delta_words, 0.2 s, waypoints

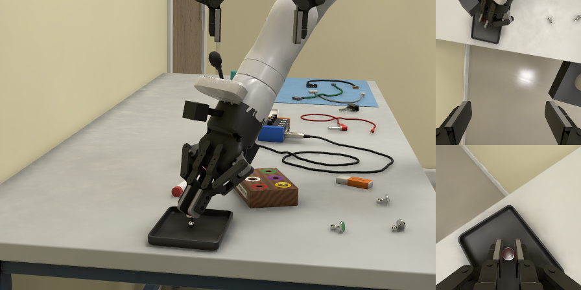R -26 320 943, -45 78 -43, -70 0 72, 15. L 47 71 807, -1 100 1, 100 1 3, 85. Camera 1170, 0 25 97, 100 -2 0

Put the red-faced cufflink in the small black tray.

R down 3 tipaway 0 open 25 L right 0
